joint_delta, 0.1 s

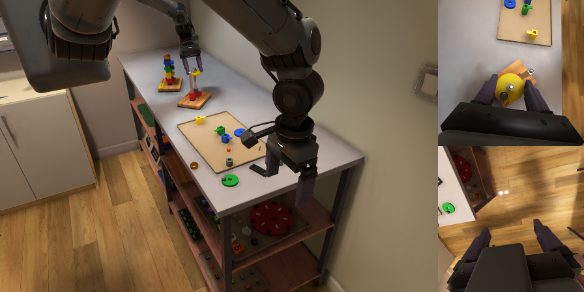R joints -14 124 -18 115 -46 17 120, 346 -524 259, 0 0 -100, 0 -100 0, 94. L joints 96 55 -135 64 -43 51 -161, 517 444 158, -1 -54 -84, -100 3 0, 57. Torso joints 727. Base. Camera 26 -896 686, 34 75 -57, 90 -43 -3

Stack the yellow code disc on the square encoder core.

L443485517467540500511490 B500500500
